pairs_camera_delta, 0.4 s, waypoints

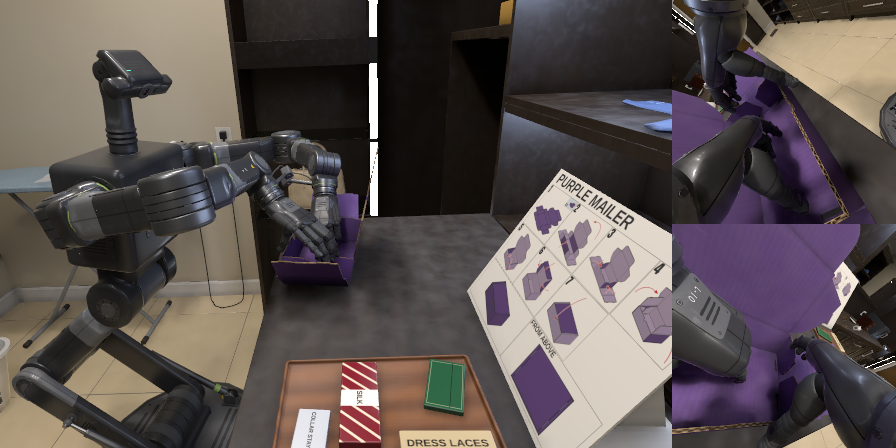R -65 68 946, 15 94 32, 84 5 -54, 96, tips 15 -28 113, 21 123 113, 4 122 115, -13 118 115, -28 115 95. L -32 68 1060, 13 92 37, 13 -39 91, 70, tips 15 13 123, 16 -102 125, 6 -44 75, -10 -40 66, -21 -39 60. Base. Camera 484, -4 -92 -39

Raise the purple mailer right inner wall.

R: position x=-1 y=+1 z=-1 rotation rx=+0.8 ry=-0.3 rz=+0.8 thumb thumb_x=+0 thumb_y=+4 thumb_z=+3 index index_x=+0 index_y=-6 index_z=+3 middle middle_x=+0 middle_y=-3 middle_z=+2 ring ring_x=+0 ring_y=-2 ring_z=+1 little little_x=+0 little_y=-1 little_z=+1 | L: position x=+0 y=+10 z=+8 rotation rx=+2.9 ry=+0.0 rz=+0.2 grip=-15 thumb thumb_x=+0 thumb_y=+0 thumb_z=+0 index index_x=+2 index_y=+10 index_z=+2 middle middle_x=+0 middle_y=-1 middle_z=+0 ring ring_x=+0 ring_y=+0 ring_z=+0 little little_x=+0 little_y=+0 little_z=+0 | base forward=+0 left=+0 turn_left=+0.0
